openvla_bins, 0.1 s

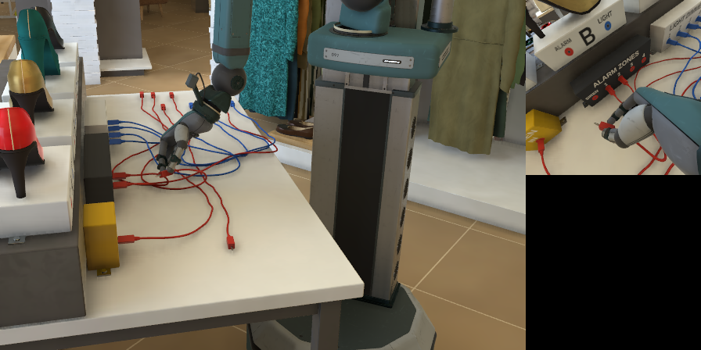R -200 -14 1357, -17 84 -51, -73 24 64, 1, tips 15 35 124, 16 58 125, 7 45 63. Base. Camera 628, 2 -91 -41

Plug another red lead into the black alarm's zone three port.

125 123 138 124 141 128 0 128 126 129 128 131 129 128 128 128 128 128 128
